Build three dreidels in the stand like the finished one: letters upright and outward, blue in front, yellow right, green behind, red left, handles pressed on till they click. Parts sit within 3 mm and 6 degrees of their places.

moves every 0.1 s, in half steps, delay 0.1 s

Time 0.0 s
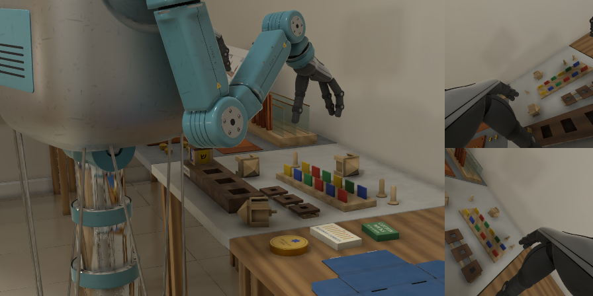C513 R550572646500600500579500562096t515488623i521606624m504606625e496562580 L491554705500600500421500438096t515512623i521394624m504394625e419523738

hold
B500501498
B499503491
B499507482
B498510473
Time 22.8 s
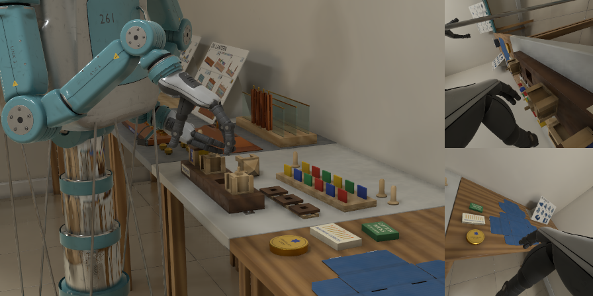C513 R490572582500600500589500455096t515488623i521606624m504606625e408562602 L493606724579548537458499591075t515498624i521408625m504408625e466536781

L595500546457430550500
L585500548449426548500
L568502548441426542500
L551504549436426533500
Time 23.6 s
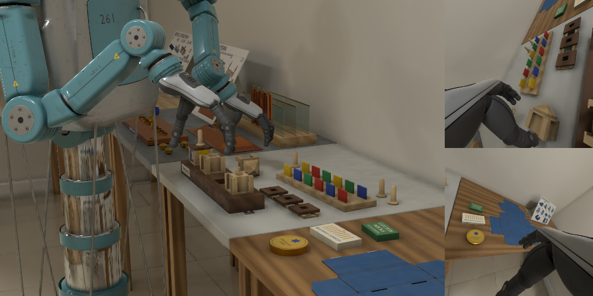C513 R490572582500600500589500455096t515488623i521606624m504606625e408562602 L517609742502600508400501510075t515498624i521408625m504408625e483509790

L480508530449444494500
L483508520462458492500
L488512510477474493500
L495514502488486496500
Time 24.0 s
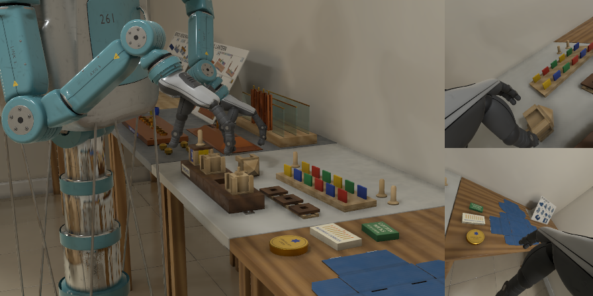C513 R490572582500600500589500455096t515488623i521606624m504606625e408562602 L514610747508596473405500470075t515498624i521408625m504408625e482505792

L498510499
hold
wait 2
L501500498
Le477508506
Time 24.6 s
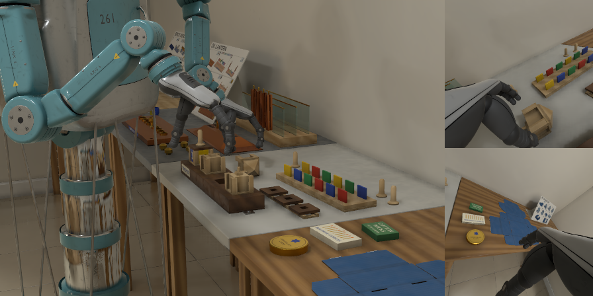C513 R490572582500600500589500455096t515488623i521606624m504606625e408562602 L513612747512594469407500464075t515498624i521408625m504408625e480508792

Le458512512
Le448514514
L500500500e443518511
Le430522509
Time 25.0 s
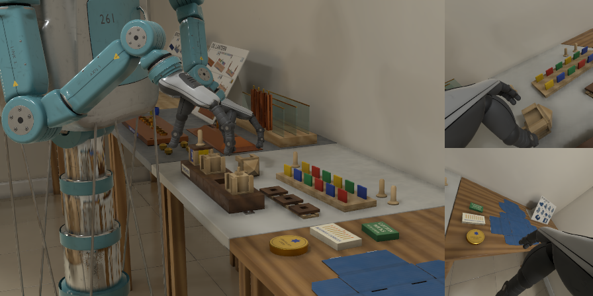C513 R490572582500600500589500455096t515488623i521606624m504606625e408562602 L513612747511594469407499464075t515498624i521408625m504408625e473510794

Le419530504
Le415532499
Le414534492
L500500500e418536485
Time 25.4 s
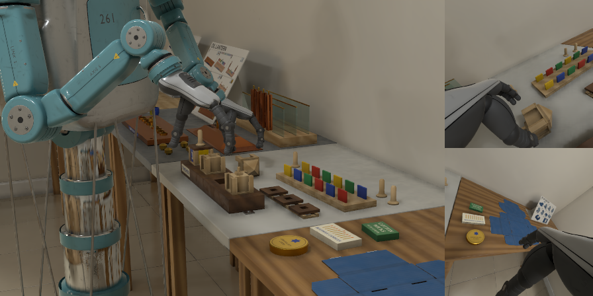C513 R490572582500600500589500455096t515488623i521606624m504606625e408562602 L513612746511594469407499464075t515498624i521408625m504408625e457515795

Le421538480
Le426538473
Le432536470
Le437536465
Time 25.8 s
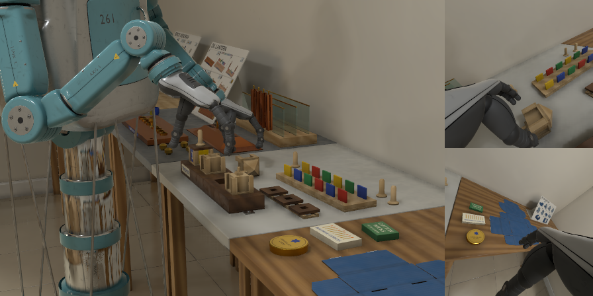C513 R490572582500600500589500455096t515488623i521606624m504606625e408562602 L513612747511594469407499464075t515498624i521408625m504408625e441523791

Le440538460
Le448536457
Le453534456
Le457534453
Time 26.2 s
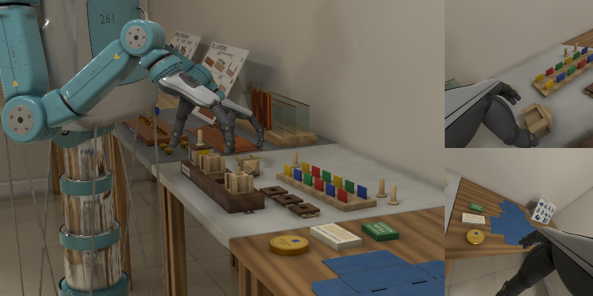C513 R490572582500600500589500455096t515488623i521606624m504606625e408562602 L513612747512594468407500464075t515498624i521408625m504408625e429531783

Le458536450
Le463536445
Le471530451
hold
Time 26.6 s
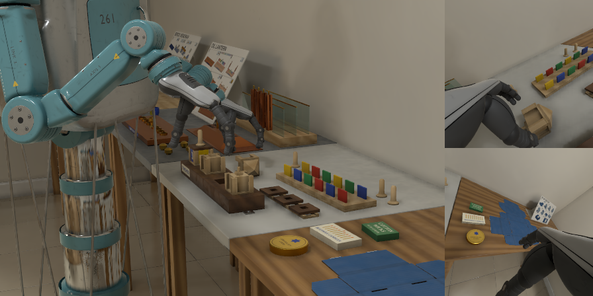C513 R490572582500600500589500455096t515488623i521606624m504606625e408562602 L513612747512594468407500464075t515498624i521408625m504408625e421538773

hold
hold
L503518495499500497500t500494500i500505500m500504500
L505534489t500493500i500506500m500505500
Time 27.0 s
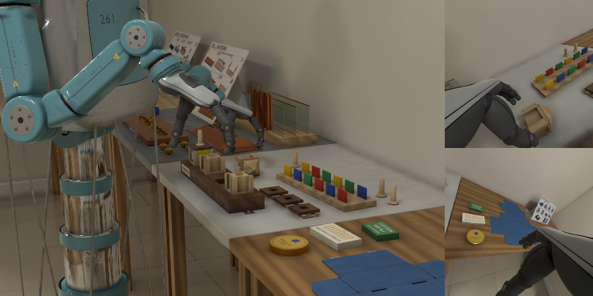C513 R490572582500600500589500455096t515488623i521606624m504606625e408562602 L513612747512594469407500464075t515498624i521408625m504408625e419540769

L506546485t500493500i500506500m500505500
L506548483t500494500i500506500m500505500
L505540487t500494500i500506500m500505500
L505526491t500495500i500506500m500505500
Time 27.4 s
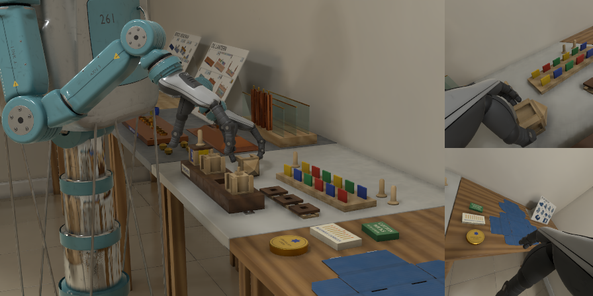C513 R490572582500600500589500455096t515488623i521606624m504606625e408562602 L514621744513594468407501464062t515491624i521415625m504414625e421545765

L500514496t500495500i500506500m500505500
Lt500496500i500505500m500505500
Lt500496500i500505500m500505500
L500500500t500496500i500504500m500505500
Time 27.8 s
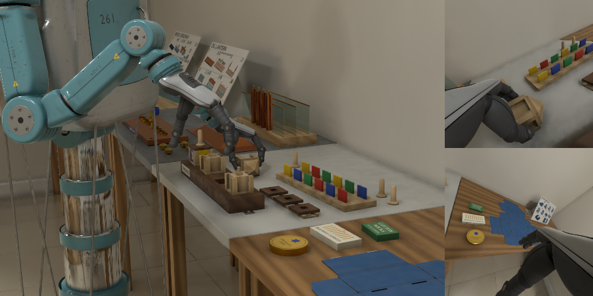C513 R490572582500600500589500455096t515488623i521606624m504606625e408562602 L515625743513594468407501464049t515485624i521422625m504420625e422547763

Li500504500m500505500
Lt500497500i500504500m500505500
Lt500497500i500504500m500505500
Lt500501500i500499500m500505500
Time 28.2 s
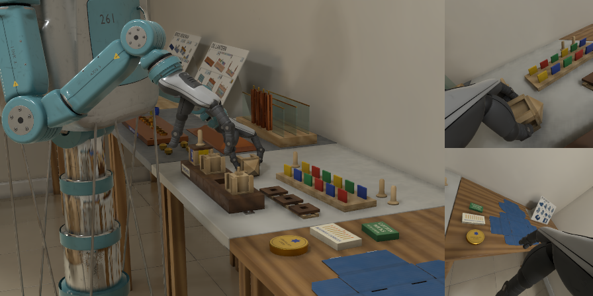C513 R490572582500600500589500455096t515488623i521606624m504606625e408562602 L515625743513594468407501464041t515482624i521427625m504426625e422547763

Lm500505500
Lt500498500i500502500m500501500
Lt501488499i500507499m500502499
L500498500t502480497i500512498m500504498
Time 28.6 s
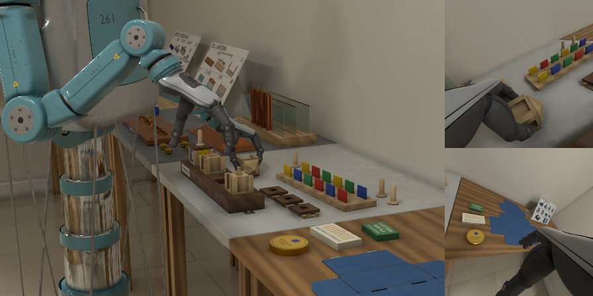C513 R490572582500600500589500455096t515488623i521606624m504606625e408562602 L515625743513594468407501464040t515483624i521427625m504430626e422547763

L500488500500502500500t501480496i500512498m500506498
L499472497502504501500t501481496i500513497m500507498
L497446487512512504500m500508498
L495424475521522506500
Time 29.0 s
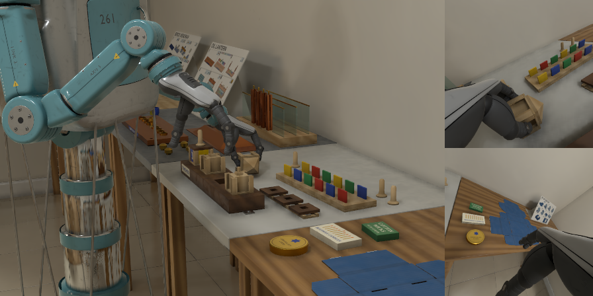C513 R490572582500600500589500455096t515488623i521606624m504606625e408562602 L515622742512594469406501465034t515478624i521429625m504430625e422546764

L491410457537538507500
L484412440550552508500
L478432428563562503500
L474456419569570497500
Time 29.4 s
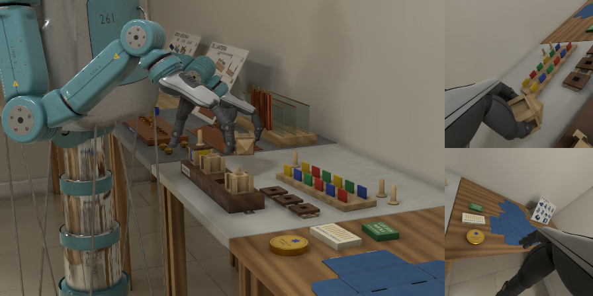C513 R490572582500600500589500455096t515488623i521606624m504606625e408562602 L512605735502600492400502491034t515478624i521430625m504430625e423542769

L470480417572572487500
L468496418570572477500
L466506422566572468500e505516482
L465508424560572461500e498506490
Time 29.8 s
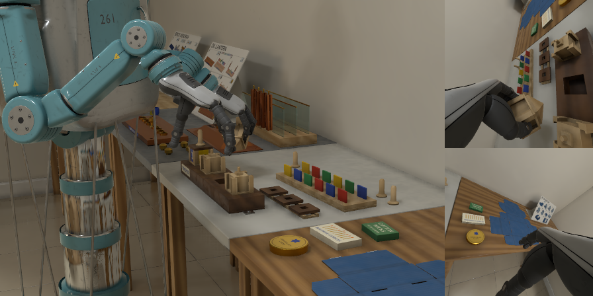C513 R490572582500600500589500455096t515488623i521606624m504606625e408562602 L507599720519591538409501541034t515478624i521430625m504430625e429547767

L465508428553572453500e495500497
L466510431544570449500e501498503
L468520443534560452500e512500506
L475532456524550458500
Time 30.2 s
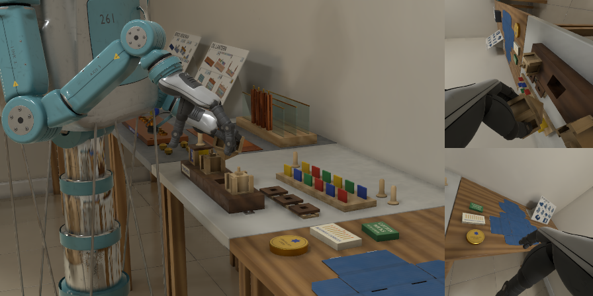C513 R490572582500600500589500455096t515488623i521606624m504606625e408562602 L501600705567557547442501582034t515478624i521430625m504430625e428548766

L485552472515534472500
L493562483506520483500
L499552493502508492500
L501536498
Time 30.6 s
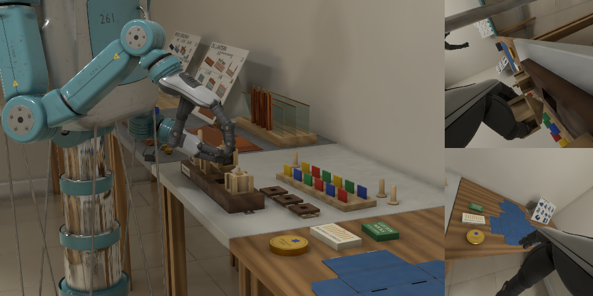C513 R490572582500600500589500455096t515488623i521606624m504606625e408562602 L498609697588535532466501594034t515478624i521430625m504430625e433550764

L500518500
hold
hold
hold
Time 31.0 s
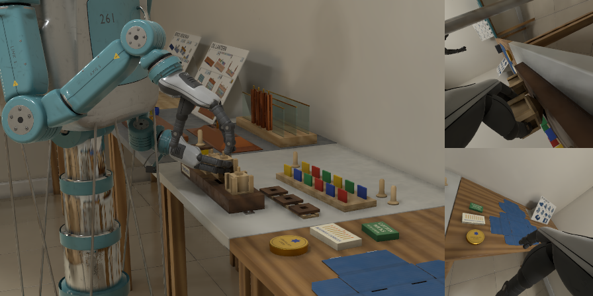C513 R490572582500600500589500455096t515488623i521606624m504606625e408562602 L498613697589533531467501594034t515478624i521430625m504430625e435552762

L501502503499504502500
L501506507496508503500
L501508507496508503500
L500510504
L500510500
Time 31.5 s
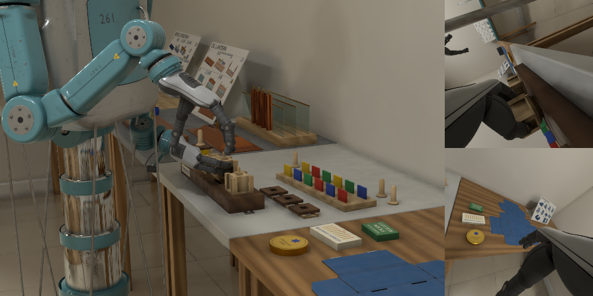C513 R490572582500600500589500455096t515488623i521606624m504606625e408562602 L498615698590535527470502596034t515478624i521430625m504430625e437551764

L501510498
L501510498
L500512500
L500510500
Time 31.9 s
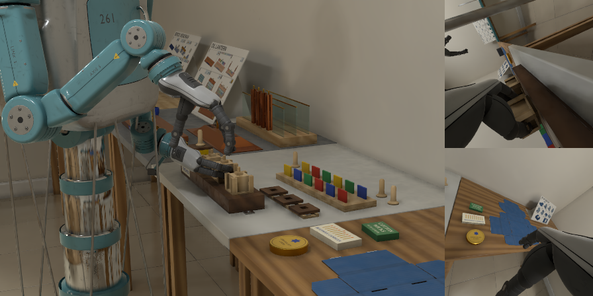C513 R490572582500600500589500455096t515488623i521606624m504606625e408562602 L498617698590535527471502596034t515478624i521430625m504430625e437552763

hold
hold
Lt502484497i499510498m501506499
L499500502503500499500t501493499i500504499m500503499
Lt500501500i500499500m500499500
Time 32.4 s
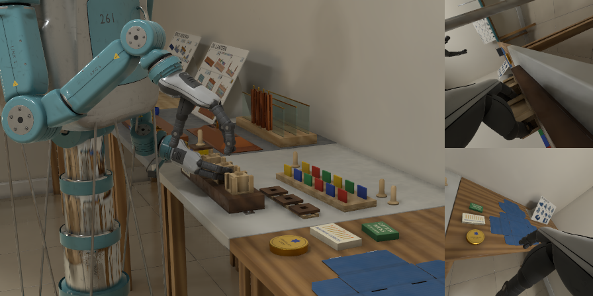C513 R490572582500600500589500455096t515488623i521606624m504606625e408562602 L498618698590535527471502596034t515479624i521430625m504430625e438552762

Lt500501500
L500500500t500502500i500499500m500498500
Lt500502500i500499500m500498500
Lt500504500i500496500m500495500
Lt500510500i500489500m500489500
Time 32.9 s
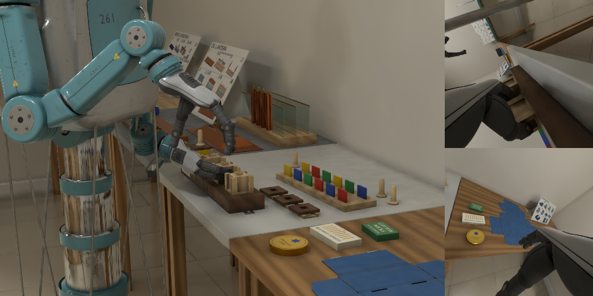C513 R490572582500600500589500455096t515488623i521606624m504606625e408562602 L498618698590535527471501596040t515481624i521427625m504427625e437552762

Lt500515500i500483500m500484500
L498496499t500514500i500484500m500485500
L494478499i500491500
L490460497
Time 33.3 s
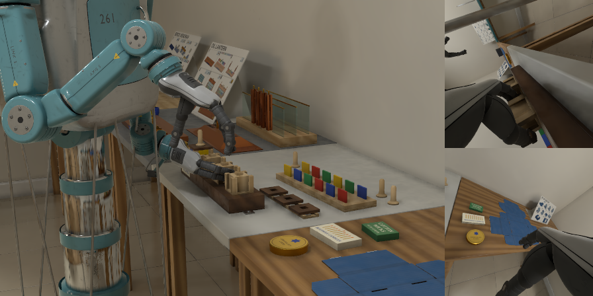C513 R490572582500600500589500455096t515488623i521606624m504606625e408562602 L498617698590535527471501596071t515496624i521410625m504411626e437552762

L487450495
L487452495
L492470498
L498488499
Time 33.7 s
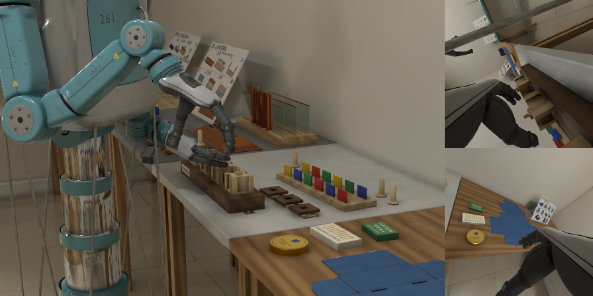C513 R490572582500600500589500455096t515488623i521606624m504606625e408562602 L495608697590535527471501596075t515498624i521408625m504409625e434549766

hold
hold
hold
L507484504497494505500t500493500i500506500m500505500
L519466507495482513500t500487500i500512500m500511500
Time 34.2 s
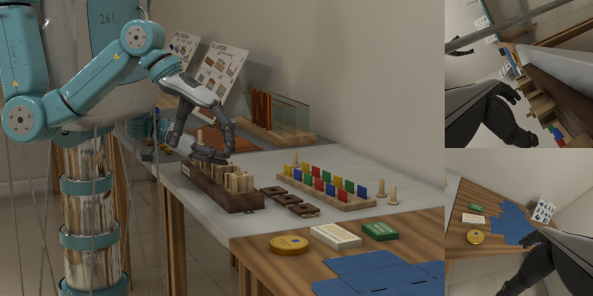C513 R490572582500600500589500455096t515488623i521606624m504606625e408562602 L496607697590535527470501596075t515498624i521409625m504409625e434549767

L537464515491464522500t500487500i500512500m500512500
L553472523484448532500t500488500i500512500m500512500
L571480532473432540500t500490500i500512500m500512500e490530445
L583486540463422542500t500491500i500512500m500512500e512542432
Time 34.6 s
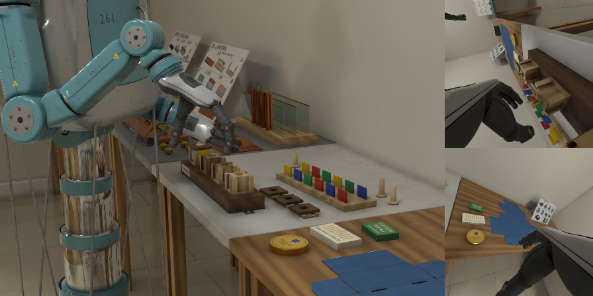C513 R490572582500600500589500455096t515488623i521606624m504606625e408562602 L504601702570554547443501582047t515484624i521423625m504422626e428549763

L587490545455418540500t500491500i500511500m500511500e529546425
L588494547447416534500t500491500i500505500m500506500e560542439
L589496550442414526500t500501500i500501500m500501500e582532463
L587500554440414516500t501494499i500506499m500504499e580522471
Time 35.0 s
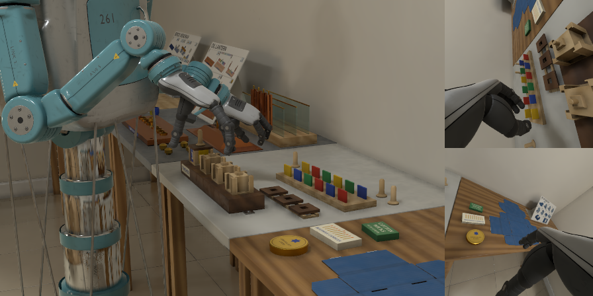C513 R490572582500600500589500455096t515488623i521606624m504606625e408562602 L520600712520585549406502535025t515474624i521434625m504434626e435558750

L583518554440418508500t500497500i500502500m500502500e562514480
L573540551445422499500t501493499i500504499m500503499e543510482
L560560542454436492500t500500501i500498500m500499500e530504490
L544570532467452490500t500500501e518500496
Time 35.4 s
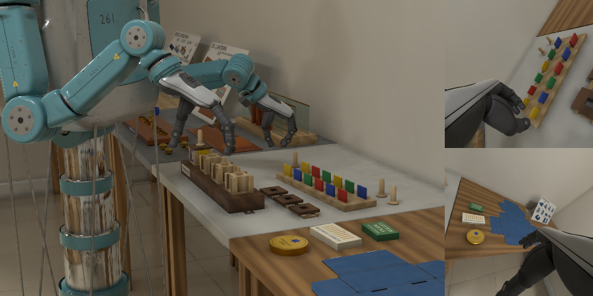C513 R490572582500600500589500455096t515488623i521606624m504606625e408562602 L536606721496599514403500476018t516470624i521438625m504436625e449562745

L528560521480470492500t499501501e509500496
L512540511489486495500e501502494
L504520502497496496500e497502496
Lm500501500
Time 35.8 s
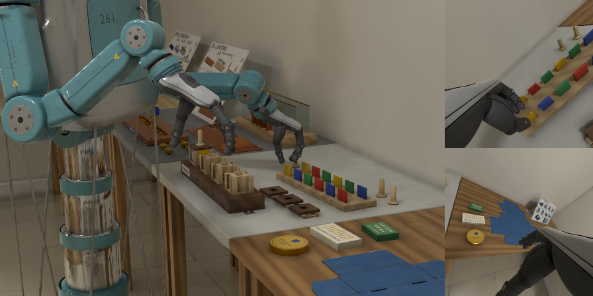C513 R490572582500600500589500455096t515488623i521606624m504606625e408562602 L541617724499600499409499458020t515471625i521436625m504435625e452562743

hold
hold
L500512500t500495499i500501500m500502500
L500524500501500498500t500493499i500503500m500505500
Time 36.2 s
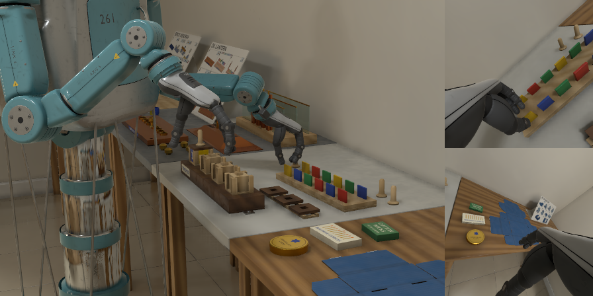C513 R490572582500600500589500455096t515488623i521606624m504606625e408562602 L541618724500600500409500458020t515470625i521436625m504436625e452562743

L500526500
L500522500t500496500i500504500m500505500
Lt500497500i500504500m500505500
L500504500t500497500i500504500m500505500
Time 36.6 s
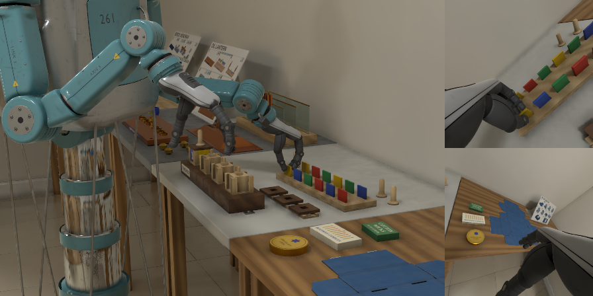C513 R490572582500600500589500455096t515488623i521606624m504606625e408562602 L541623724500600500409500458009t515464624i521439625m504441625e452562742

Lt500496500i500504500m500505500
Li500504500m500505500
Lt500501500i500504500m500500499
Li500504500m500499499
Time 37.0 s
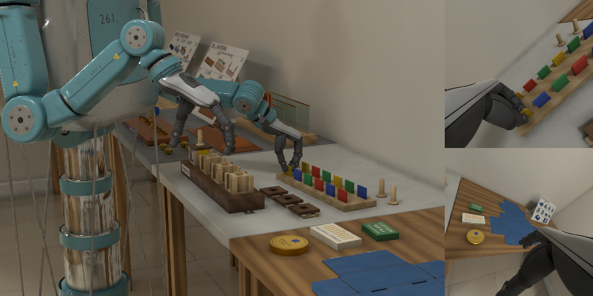C513 R490572582500600500589500455096t515488623i521606624m504606625e408562602 L541623724501600500409501458003t515462625i521444625m504445626e452562742

hold
L500500500t501494498i500501499m500504499
L500490500t501489497i499502498m500505499
L499478497500502500500t501486496i499504498m500506499
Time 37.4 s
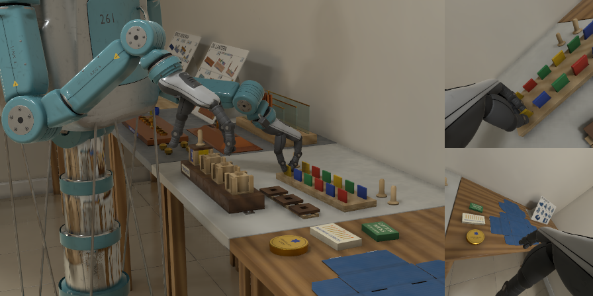C513 R490572582500600500589500455096t515488623i521606624m504606625e408562602 L541623725500600500409500458003t515463624i521446625m504446625e452562742

L492456485500512500500t501488497i499505498
L482436469500526500500t501490497i500506498m501505498
L468416448501546498500i500507497
L457408426501564498500e495478563
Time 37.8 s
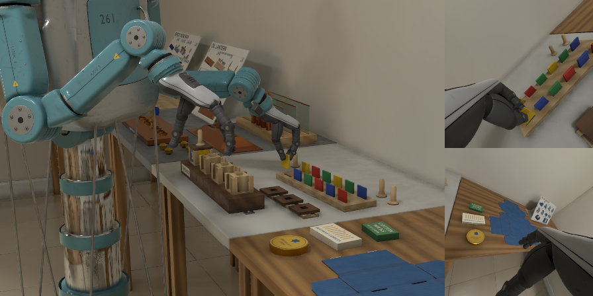C513 R490572582500600500589500455096t515488623i521606624m504606625e408562602 L539612720501600500405501470000t516460624i521444625m504446626e450561745

L445416405500582500500e512472573
L437434391500594500500e529468571
L433458385498600499500
L433478385498600499500
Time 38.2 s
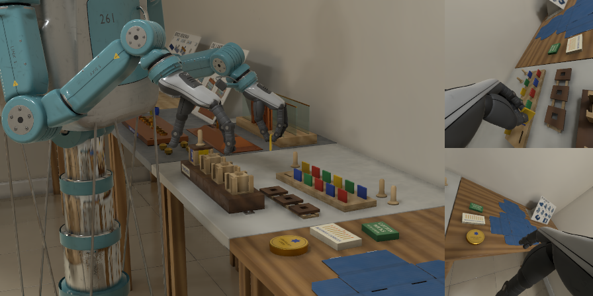C513 R490572582500600500589500455096t515488623i521606624m504606625e408562602 L527596700503600500405502530000t516461624i521445625m504446626e451556758

L436494389497598501500
L441506396497592501500
L452522415496576500500
L462536433496558500500
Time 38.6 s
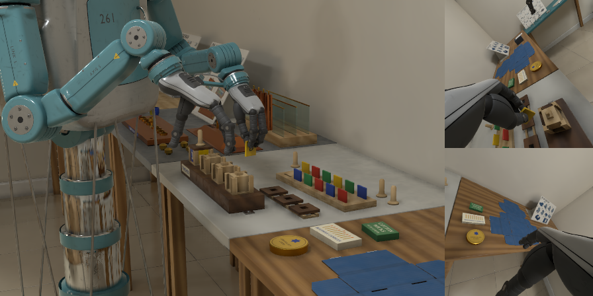C513 R490572582500600500589500455096t515488623i521606624m504606625e408562602 L514595677503600498445503583000t516461624i521445625m504446626e466552763

L476538459496538503500
L489532478499520502500t500490497i499506498m500505497
L497518492499508502500
hold
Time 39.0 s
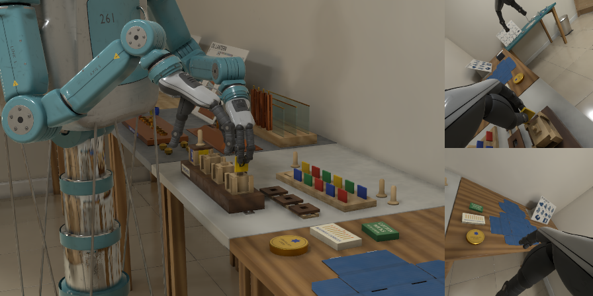C513 R490572582500600500589500455096t515488623i521606624m504606625e408562602 L509602669501600497466504594000t516461624i521445625m504446625e473552760

hold
L500502500
hold
hold
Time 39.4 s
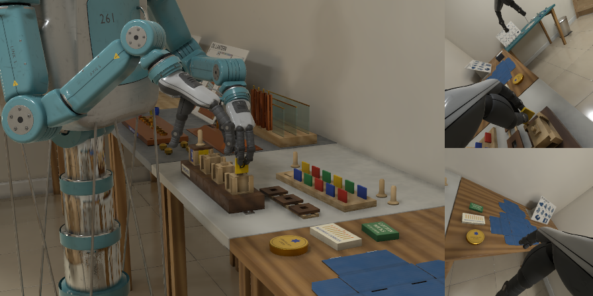C513 R490572582500600500589500455096t515488623i521606624m504606625e408562602 L509602669501600496467504594000t516461624i521444625m504447625e473552760

L500500500501502498500
L497504501503510495500
L497506501507516490500t499491497
L497508501505512494500
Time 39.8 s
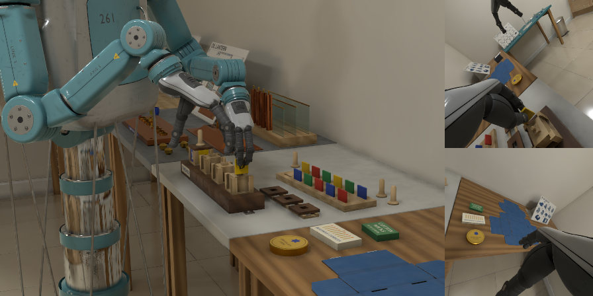C513 R490572582500600500589500455096t515488623i521606624m504606625e408562602 L509603669503600497471504596000t516461624i521444625m504447625e474551760

L499506502504506497500
L500508500
L500510500500500500500
L500512500
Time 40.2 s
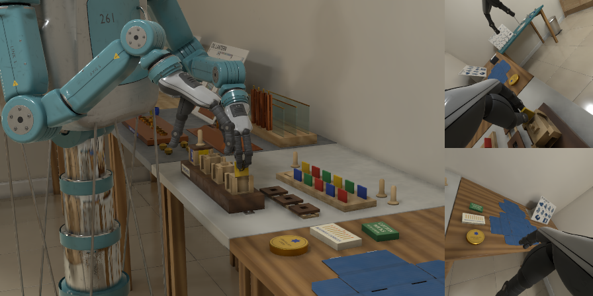C513 R490572582500600500589500455096t515488623i521606624m504606625e408562602 L509605669506600500475502597000t515461624i521444625m504446625e475551760

L500512500
hold
L500502500
hold
